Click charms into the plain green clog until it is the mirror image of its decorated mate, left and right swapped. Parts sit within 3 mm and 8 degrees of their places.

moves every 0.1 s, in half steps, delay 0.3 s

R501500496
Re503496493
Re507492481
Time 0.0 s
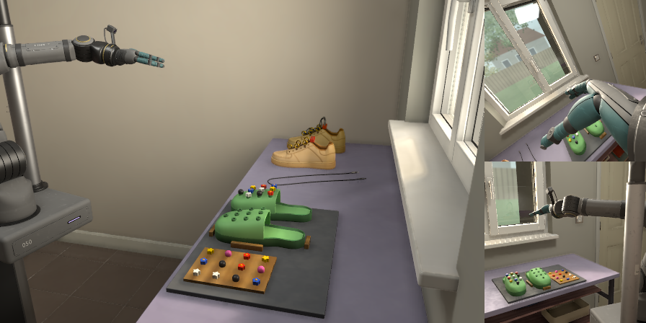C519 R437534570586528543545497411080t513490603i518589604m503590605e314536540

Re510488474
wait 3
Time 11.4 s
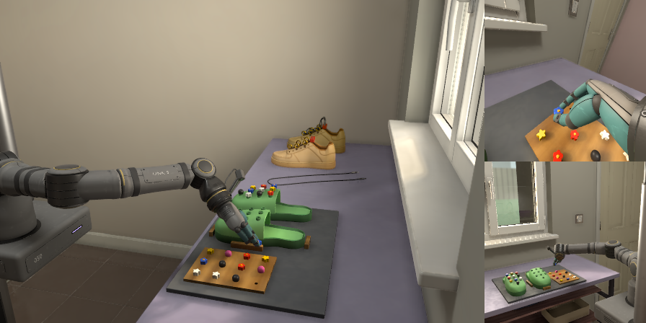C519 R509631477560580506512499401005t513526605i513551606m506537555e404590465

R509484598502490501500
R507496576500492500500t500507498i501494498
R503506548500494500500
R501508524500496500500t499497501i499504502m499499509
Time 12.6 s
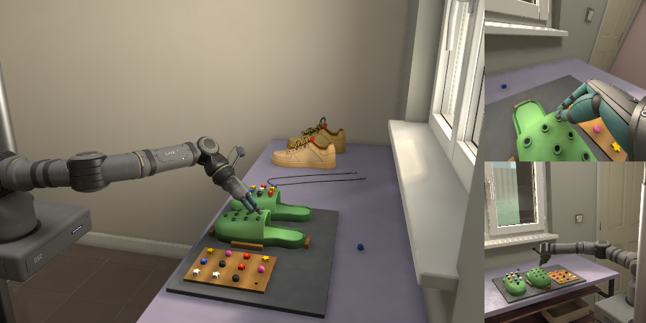C519 R511626505558580512521500402000t513534605i514544606m505536562e410588481

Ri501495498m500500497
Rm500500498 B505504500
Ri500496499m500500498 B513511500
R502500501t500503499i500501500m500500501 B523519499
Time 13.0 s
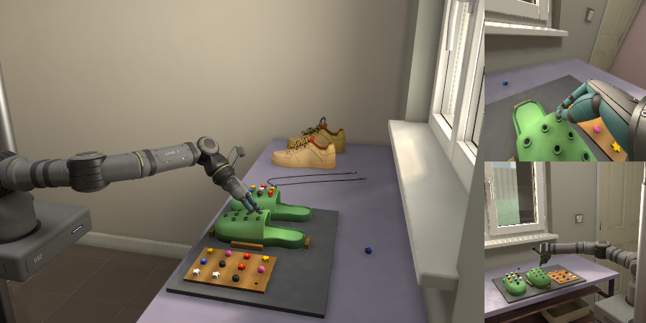C519 R511626505558580512521500402000t513535605i515543606m506536560e410588481

Rt500503499m500500502 B531526499
Rt500505498i500499499m500500503 B538532499
Ri500498499 B545537499
Rt500504499i500499500 B550541499
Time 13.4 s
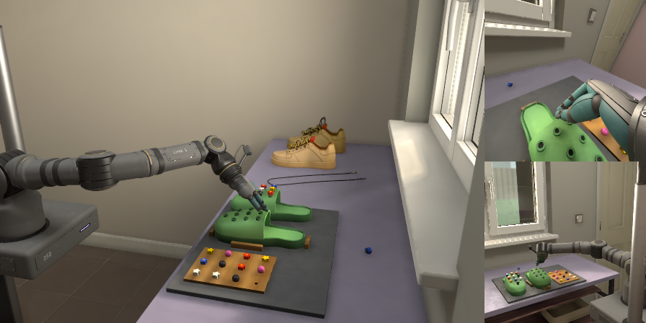C519 R518626508559580512521500402000t512533605i514542605m505536558e416588484

B554544499
B555546499
Rt501506498i501496499m500500499 B556546498
Rm500500498 B554545498
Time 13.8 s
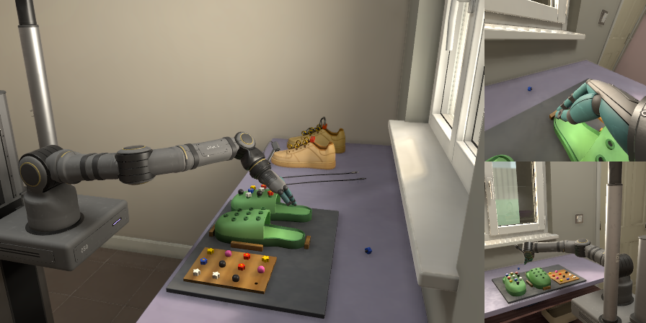C519 R540626517558580512520500402000t512533605i514542605m505536561e436588492

Ri501496498 B552543499
Rm500500498 B547539499
B541534499
Rm500500499 B534528499
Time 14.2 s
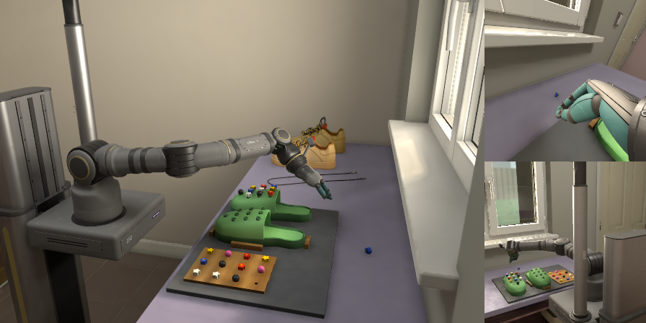C519 R566626528558580512520500402000t512535604i515543606m505537560e462588503

Ri500496499m500500499 B526522500
B517514500
B508507500
hold
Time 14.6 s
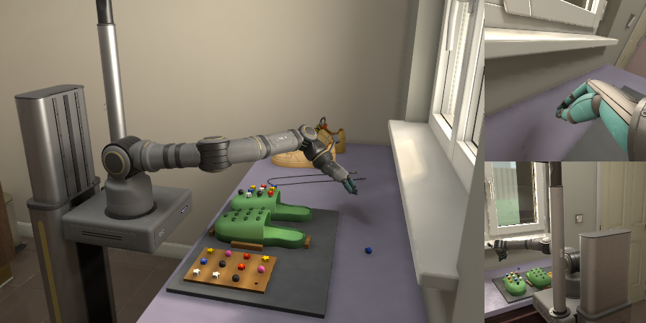C519 R585626536558580511520500402000t512535604i515544605m505537558e482588512

Rt500504498
Rt500503498
hold
Ri501497499
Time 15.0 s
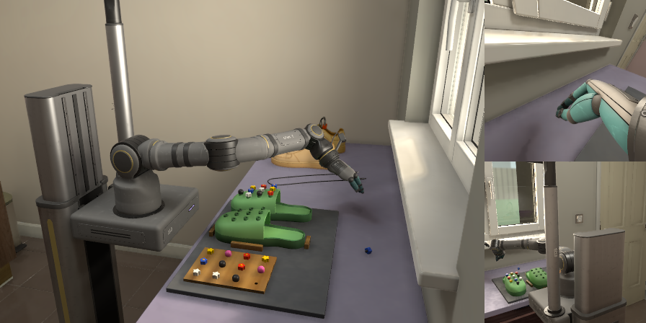C519 R588626537559580511520500402000t512535604i514544606m505537557e488588514

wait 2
R498498489498498506500t501502499i500499499
R497498475496494511500t500493501i499507501m500500502
R496500451495490519500t500482501i498518501m500500504
R494502429492486527500t500479500i498521500m500500505
R490508404490484531500
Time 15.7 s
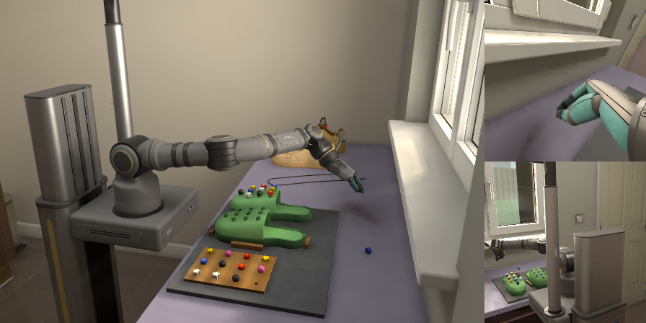C519 R588626537558581511520500402000t512535603i515544606m505537557e488588514

R487514385489482534500t500492500i499507499e486498458
R485524374489484534500e483508457
R486536372489484534500e487514467
R486556383489484532500t501501500e494522478
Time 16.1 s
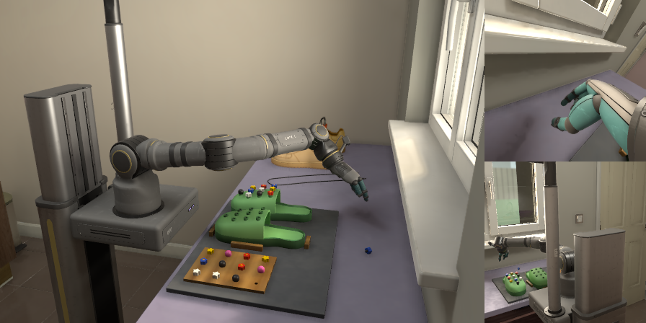C519 R587627527546588511527498404020t512517604i513563606m505536562e486587510

R489570397489482532500i500499500e504532495
R494570429490484531500
R497562458491486529500t500501500
R500542485493490519500i500499500
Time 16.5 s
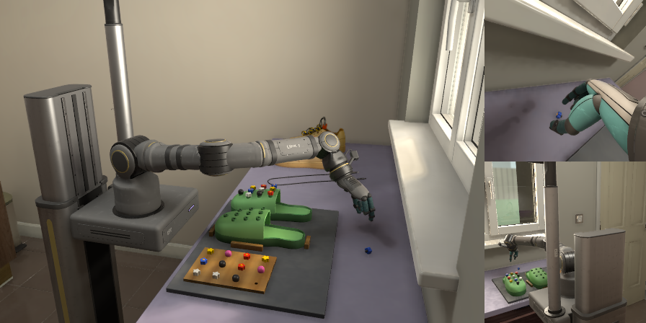C519 R585633506527596508536498407024t512514604i513565605m505537563e484588504

R500522496496494511500
R499508497
hold
hold
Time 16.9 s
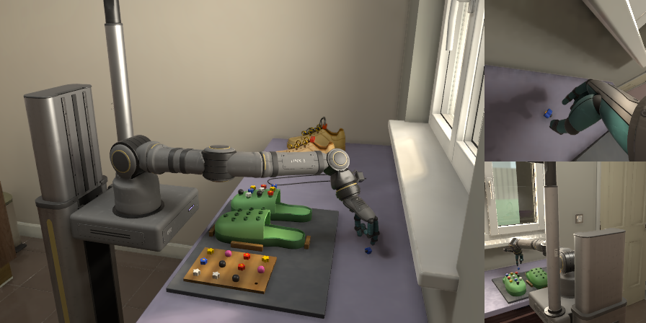C519 R583644497510599505544500410022t513515604i513564606m505537563e486594509

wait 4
R498496499
hold
hold
hold
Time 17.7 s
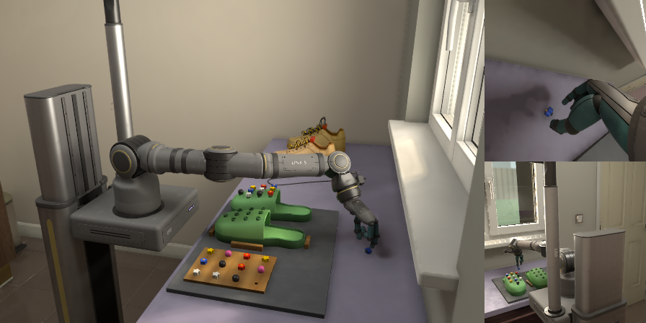C519 R583645496508600504545500411022t513515604i513563606m505537563e487594510

R508506501501500498500t500502500i500497500
R513514505502500494500t500504500i500494500
R519524507503502493500t500504500
R517528507506502491500t500504500i500494500
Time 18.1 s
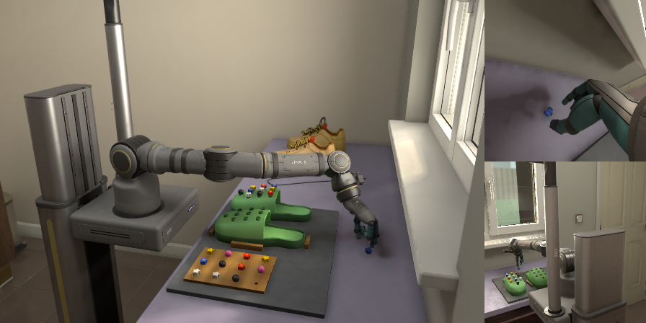C519 R583644496508600504545500411022t513515604i513563606m505537563e487594510

R513528505506502491500t500504500i500494500
R509526504i500494500
R506518502502500494500t500504500i500494500
Rt500504500i501494500
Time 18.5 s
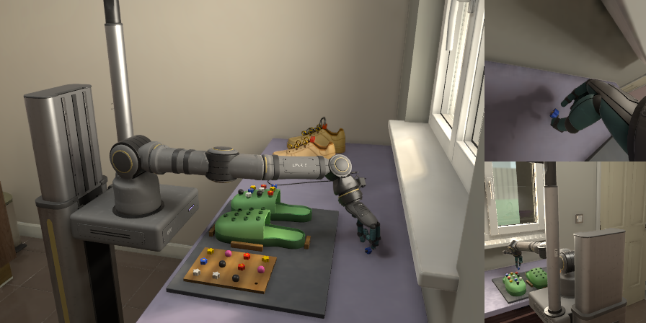C519 R586648497511599506545500411016t513519604i513558606m505536563e488596514

Rt500504500i501494500
Rt500504500i501494500
Rt500504500i501494499
Rt500504500i501494499
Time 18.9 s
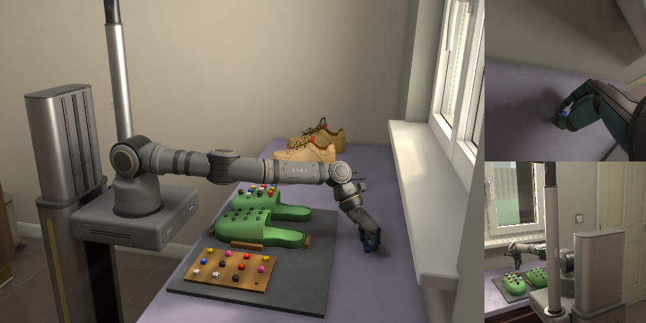C519 R587651498515599507545500410008t513523604i513551606m505537563e488598514

Rt500504500i500496499
Rt500505500
Rt500505500
Rt500505500
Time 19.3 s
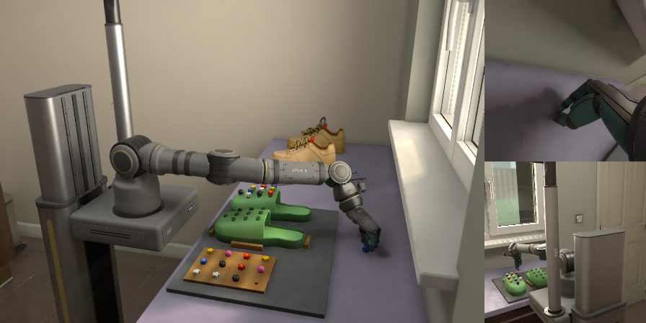C519 R587651498515599508545500410000t513527604i514544605m505537563e488598514

Rt500505500
Rt500505500
Rt500504499i501497499m500500499
Rt500507497i501492497m500500497
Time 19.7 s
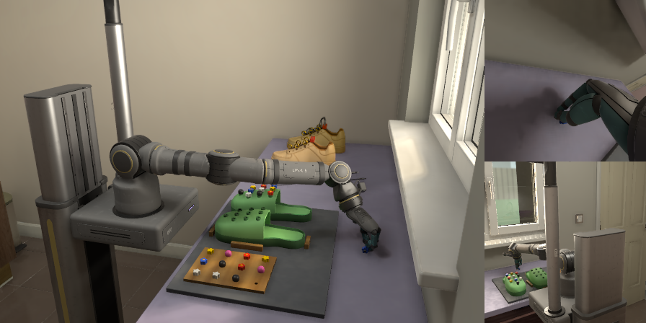C519 R587651498515599508545500410000t513532605i514542605m505537563e488598514

Rt501508497i502491497
Rt501508497m500500497
Rm500500497
R500496500497496503500t501505498i500495498m500500499
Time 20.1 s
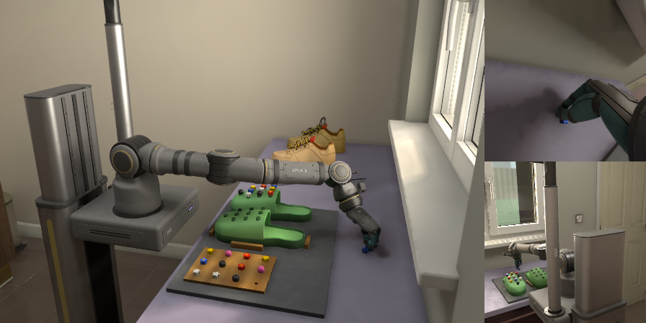C519 R587651498515599508545500410000t513535605i514542605m505537562e488598514

R500490500493488506500t501495500i499506501m500500501
R502486501489478511500t500485500i498518501m500500504
R502484501488470515500t501483500i498521501
R502484501485466518500t500486500i498520500
